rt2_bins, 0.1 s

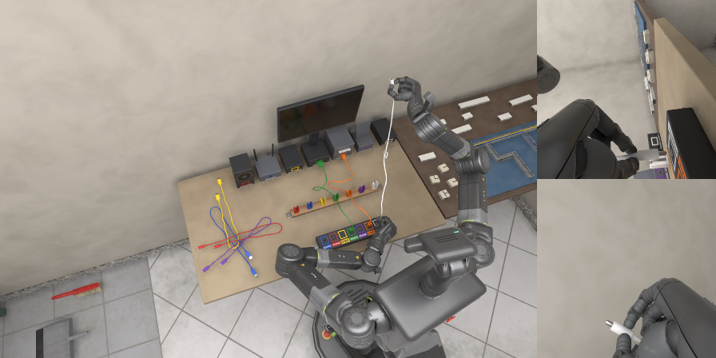R 607 -277 543, 92 34 -20, 35 -94 1, 1, tips 19 35 107, 19 56 108, 6 45 63, -10 43 57, -22 42 52. L 324 -157 83, 83 -36 -42, 27 92 -28, 0, tips 14 -38 124, 18 -52 126, 6 -45 63, -10 -43 56, -22 -42 51. Base. Camera 36 474 1461, 44 -20 -88, -48 -88 -4

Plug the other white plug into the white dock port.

0 128 128 128 128 128 128 254 128 128 128 128 128 128 128 128 128 128 128 128 128 128 128 129 127 127 126 125 128 255 128 128 128 128 128 128 128 128 128 128 128 128 128 128 128 128 128 128
